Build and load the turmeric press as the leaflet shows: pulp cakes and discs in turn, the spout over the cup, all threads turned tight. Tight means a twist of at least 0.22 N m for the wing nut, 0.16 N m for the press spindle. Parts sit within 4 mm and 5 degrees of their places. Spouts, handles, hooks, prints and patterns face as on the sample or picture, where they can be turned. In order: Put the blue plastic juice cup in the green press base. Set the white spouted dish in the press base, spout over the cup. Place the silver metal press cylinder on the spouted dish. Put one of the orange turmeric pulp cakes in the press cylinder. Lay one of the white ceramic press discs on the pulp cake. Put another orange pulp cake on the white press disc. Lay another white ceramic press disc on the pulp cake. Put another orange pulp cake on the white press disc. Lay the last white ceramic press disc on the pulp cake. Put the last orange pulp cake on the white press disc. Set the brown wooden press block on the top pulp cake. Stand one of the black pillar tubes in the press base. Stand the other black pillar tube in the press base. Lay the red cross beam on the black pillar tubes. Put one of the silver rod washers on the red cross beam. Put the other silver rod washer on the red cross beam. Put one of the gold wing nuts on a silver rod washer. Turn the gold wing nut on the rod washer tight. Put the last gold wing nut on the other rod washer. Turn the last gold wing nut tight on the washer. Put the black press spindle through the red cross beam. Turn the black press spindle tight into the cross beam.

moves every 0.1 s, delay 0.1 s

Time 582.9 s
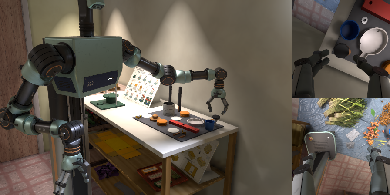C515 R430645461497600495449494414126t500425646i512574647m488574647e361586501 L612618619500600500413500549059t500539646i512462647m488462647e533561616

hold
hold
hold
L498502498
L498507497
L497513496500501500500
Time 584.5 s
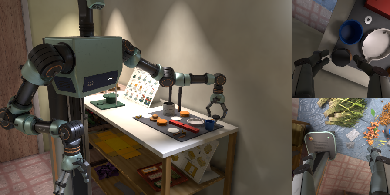C515 R430645461497600495449494414126t500425646i512574647m488574647e361586501 L611626618500600500413500550059t500539646i512462647m488462647e532564615

Lt500495500i500505500m500505500
Lt500495500i500505500m500505500
Lt500495500i500505500m500505500
Lt500495500i500505500m500505500
Lt500495500i500505500m500505500
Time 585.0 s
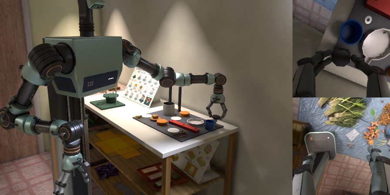C515 R430645461497600495449494414126t500425646i512574647m488574647e361586501 L612626618500600500414500550045t500531646i512469647m488469647e532564615

Lt500497499i500502499m500502499
Lt500490497i500506498m500506498
Lt500484495i500511497m500511497
Lt500483495i500513497m500513497
L498494499t500483495
L498488499i500513497
L499482500
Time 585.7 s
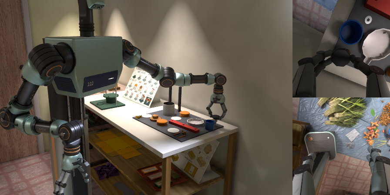C515 R430645461497600495449494414126t500425646i512574647m488574647e361586500 L611625618500600500413500550041t500529645i512471646m488471646e532564615

L499480500
L499477500
L498477502499501500500
L494484510497504499500
L490492516496506498500
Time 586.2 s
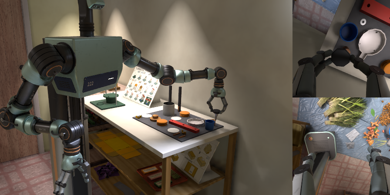C515 R430645461497600495449494414126t500425646i512574647m488574647e361586501 L611615618500600499414500551041t500529645i512471646m488471646e532561618

L491499515497505498500
L494501508497504498500
L497502502
hold
hold
